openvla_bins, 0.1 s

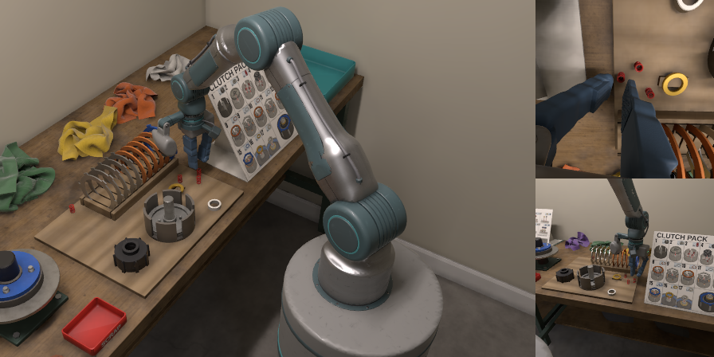R -204 -44 1651, -4 76 64, -71 43 -56, 18. Base. Camera 1108, 5 -76 -65

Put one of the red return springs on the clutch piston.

128 134 133 128 128 128 52 128 128 128
